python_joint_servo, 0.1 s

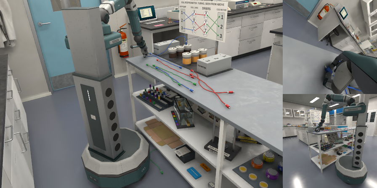R joints -6 68 98 -24 -17, 624 65 796, 7 -17 -98, 94 34 0, 3, tips 18 33 106, 18 58 107, 7 44 70. Torso joints 762. Base. Camera -1040 -1136 1437, 71 55 -44, 58 -81 -8
arm.servo_j([-0.108, 1.188, 1.709, -0.427, -0.301])
arm.gripper.move(0.003)
arm.move_thumb(0.018, 0.033, 0.106)
arm.move_index(0.018, 0.058, 0.107)
arm.move_middle(0.007, 0.044, 0.070)
torso.move(0.762)
base.move(0.000, 0.000, 0.000)

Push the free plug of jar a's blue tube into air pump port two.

arm.servo_j([-0.098, 1.192, 1.702, -0.406, -0.123])
arm.gripper.move(0.000)
arm.move_thumb(0.018, 0.035, 0.105)
arm.move_index(0.018, 0.057, 0.107)
arm.move_middle(0.007, 0.044, 0.067)
